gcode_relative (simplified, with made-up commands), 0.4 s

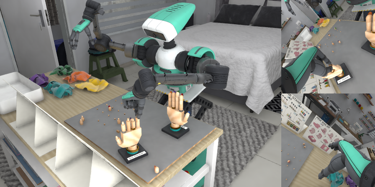R 461 -302 1193, 0 -1 -100, 100 0 0, 96, tips 15 -12 123, 21 106 124, 4 106 125, -13 107 122, -28 104 102. L 567 227 1002, 3 -4 -100, 25 97 -3, 1, tips 14 -33 124, 17 -52 126, 7 -45 62, -10 -43 56, -22 -42 51. Base. Camera 1127 875 1512, -60 -67 -44, -72 69 -6

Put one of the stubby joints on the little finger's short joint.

T2 G91 G1 X0.0 Y0.0 Z0.0 A0.0 B0.0 C0.0 S23.2
T2 M100 (thumb) 0.7 13.8 -0.4
T2 M100 (index) -1.6 -23.1 -1.6
T2 M100 (middle) 0.0 1.2 5.8
T2 M100 (ring) -0.7 2.1 4.8
T2 M100 (little) 0.1 1.6 3.2
